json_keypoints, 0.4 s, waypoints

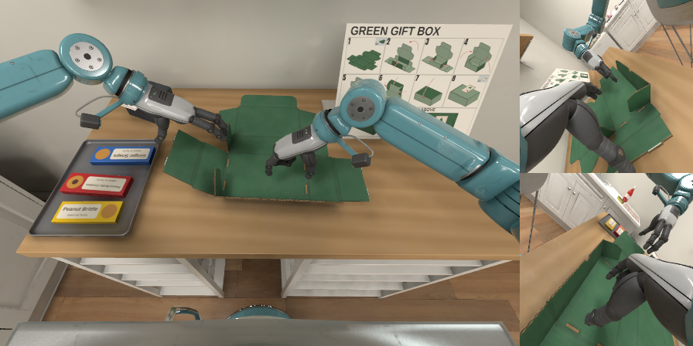R 438 -68 77, 0 0 -100, 8 100 0, 53, tips 15 0 125, 16 92 125, 6 44 74. L 489 156 135, 8 -11 -99, 2 99 -11, 96, tips 15 29 113, 21 -122 114, 4 -123 115. Base. Head 0 54. Camera 128 0 511, 58 0 -81, 0 -100 0
{"right": {"points": [437.6, -67.5, 196.7, 434.9, -103.9, 76.7, 440.9, -31.3, 76.7], "thumb": [15.4, -0.1, 124.6], "index": [15.5, 92.0, 124.9], "middle": [6.0, 43.5, 74.4]}, "left": {"points": [479.0, 169.7, 253.9, 490.0, 214.0, 128.7, 488.2, 98.7, 141.4], "thumb": [14.9, 29.2, 112.8], "index": [21.0, -122.1, 113.6], "middle": [4.1, -122.6, 114.9]}, "base": [0.0, 0.0, 0.000], "head": [0.000, 0.950]}

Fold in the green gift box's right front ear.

{"right": {"points": [406.2, -150.7, 228.9, 403.0, -186.4, 109.4, 410.6, -118.4, 108.4], "thumb": [15.4, 2.5, 124.6], "index": [15.5, 89.0, 124.1], "middle": [6.5, 43.5, 74.7]}, "left": {"points": [466.4, 119.2, 242.8, 474.3, 168.8, 119.3, 472.1, 53.1, 127.2], "thumb": [14.9, 19.5, 119.1], "index": [21.0, -101.4, 125.2], "middle": [4.1, -102.4, 125.5]}}
